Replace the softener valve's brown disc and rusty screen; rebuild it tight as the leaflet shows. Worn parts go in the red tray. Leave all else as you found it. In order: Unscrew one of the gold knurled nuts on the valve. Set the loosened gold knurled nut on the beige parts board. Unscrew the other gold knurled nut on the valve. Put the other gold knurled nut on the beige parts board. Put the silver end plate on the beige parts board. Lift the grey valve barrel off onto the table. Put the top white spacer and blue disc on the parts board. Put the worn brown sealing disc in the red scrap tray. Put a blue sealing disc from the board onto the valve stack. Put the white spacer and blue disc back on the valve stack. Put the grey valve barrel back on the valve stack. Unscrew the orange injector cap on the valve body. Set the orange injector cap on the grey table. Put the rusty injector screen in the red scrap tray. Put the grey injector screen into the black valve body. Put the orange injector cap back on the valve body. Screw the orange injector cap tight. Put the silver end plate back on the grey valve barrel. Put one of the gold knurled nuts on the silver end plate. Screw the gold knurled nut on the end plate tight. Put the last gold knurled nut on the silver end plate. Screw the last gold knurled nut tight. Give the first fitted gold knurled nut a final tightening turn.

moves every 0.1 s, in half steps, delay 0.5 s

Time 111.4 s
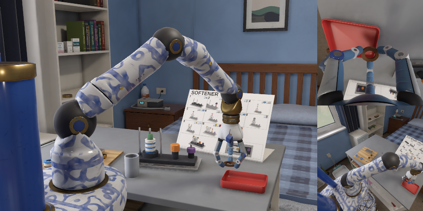C510 R566608537500600501429499570038t500472646i523514646m477513646e509503496

R500500500
Ri491494496m510495496
hold
hold
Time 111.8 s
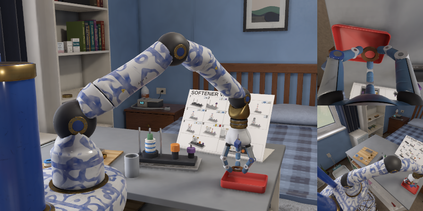C510 R569609534500600501429500570038t500472646i523514646m477513646e511504495

R509506498498500501500
R518514497
R518528497
R510538497
